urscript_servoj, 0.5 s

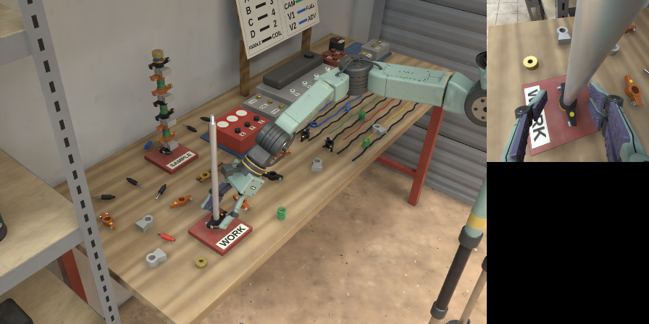R joints -16 87 -96 87 -114 48 28, 543 646 780, 13 63 -76, 99 -12 7, 64. Torso joints 612. Base. Camera -232 1190 1674, 62 -50 -61, -63 -78 0
servoj([-0.2853, 1.5263, -1.6824, 1.5175, -1.9871, 0.8411, 0.4913])
rq_move(119)
set_torso([0.612])
set_base([0.000, 0.000, 0.0000])

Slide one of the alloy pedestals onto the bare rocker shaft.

servoj([-0.1980, 1.5607, -1.6626, 1.6422, -1.9810, 0.8750, 0.5215])
